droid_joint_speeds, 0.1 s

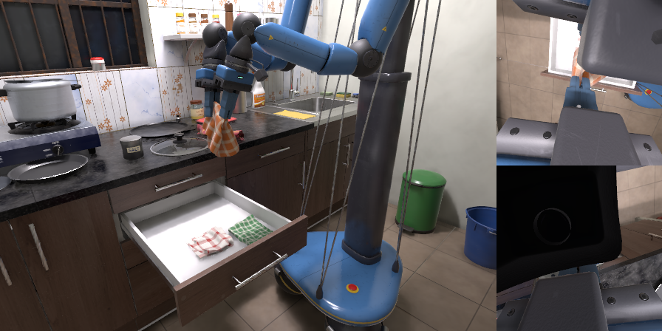R joints -14 12 97 8 -95 -85, 543 -67 1004, 21 19 -96, 96 15 24, 7. L joints -24 13 99 2 -94 -58, 531 13 1015, 26 -15 -95, -96 -16 -24, 3. Torso joints 828. Base. Camera 851 766 1182, -42 -83 -37, -88 47 -4

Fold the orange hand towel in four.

[0.00, 0.00, 0.00, 0.00, 0.00, 0.00, 0.95, 0.00, 0.00, 0.00, 0.00, 0.00, 0.00, 0.96, 0.000, 0.024, 0.013, 0.13]
